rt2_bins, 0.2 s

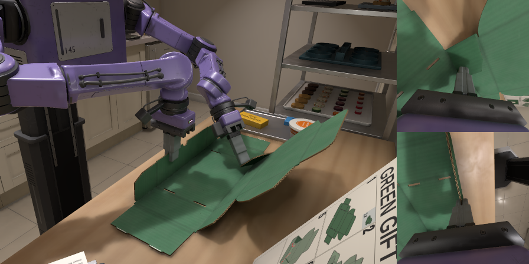R 486 -78 65, -5 2 -100, -100 1 5, 3. L 628 48 39, 60 -22 -77, 51 -64 58, 0. Base. Camera 868 -621 443, -45 79 -43, 86 51 4

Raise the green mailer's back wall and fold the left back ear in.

0 128 128 128 128 128 128 255 128 128 128 128 128 128 254 128 128 128
